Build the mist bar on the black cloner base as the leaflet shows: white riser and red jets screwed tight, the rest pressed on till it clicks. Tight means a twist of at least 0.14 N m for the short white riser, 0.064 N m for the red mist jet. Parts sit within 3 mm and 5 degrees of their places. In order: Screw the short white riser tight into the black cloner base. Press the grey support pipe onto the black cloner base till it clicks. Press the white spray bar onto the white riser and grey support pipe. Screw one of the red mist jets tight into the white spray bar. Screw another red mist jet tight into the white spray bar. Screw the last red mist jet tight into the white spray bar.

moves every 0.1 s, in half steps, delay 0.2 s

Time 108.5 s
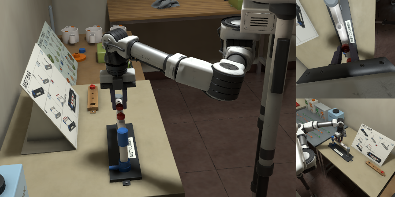C527 R471661547500600500600500499023e548619501

R500500498500614500500
R498500498500614500500e500496500
R500500500500612502500e502486502
R500500500500612502500
R498500500500614500500
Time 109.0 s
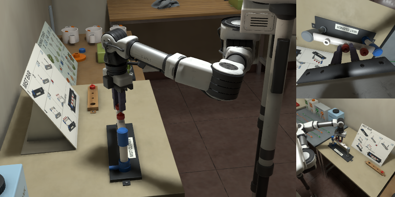C527 R471661547501600500540500408023e548617502

R498500500500606500500
R500500500502566502500
R500500500502524502500
R500498500500504500500
hold
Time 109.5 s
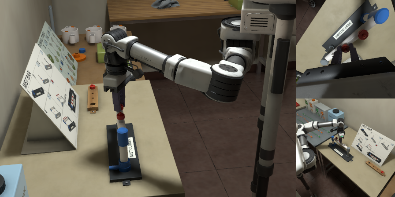C527 R471661546500600500462500407023e547620501

R498500500500500500510
R500498500500500500508
hold
R500500500
R500502500500492500500
